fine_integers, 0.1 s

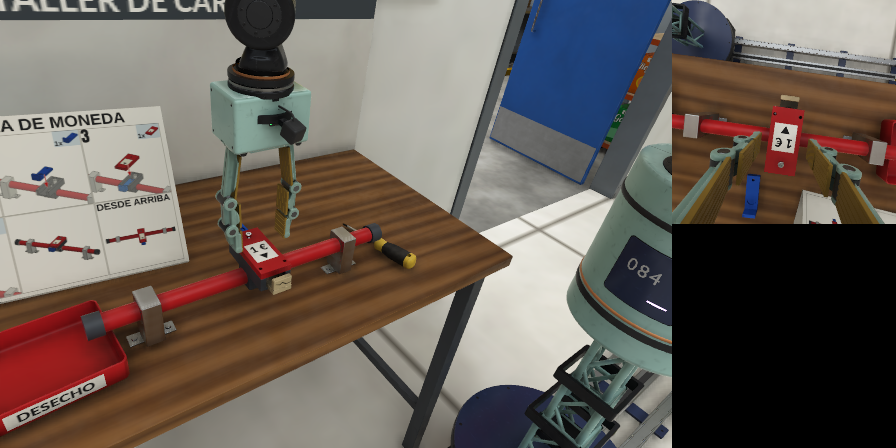R 665 -424 976, -2 0 -100, 100 -1 -2, 75. Base. Camera 980 128 1420, -55 -63 -55, -80 59 12
66508,-42384,97590,-22220,-21984,163,7503,0,0,0

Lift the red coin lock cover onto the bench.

66409,-42402,95190,-22278,-22119,13,7503,1,-1,0
